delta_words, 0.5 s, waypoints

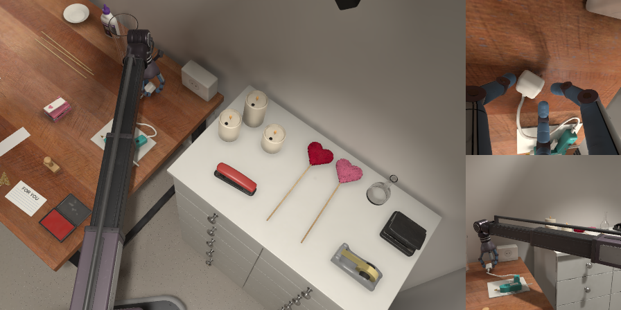R -223 1463 983, 9 98 -18, 48 -20 -85, 49, tips 0 -54 147, 18 11 147, -18 11 147. Camera 1509, 6 90 44, 100 -6 0

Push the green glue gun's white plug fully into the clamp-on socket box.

R left 2 down 6 away 2 close 11t500505500i495497500m505497500
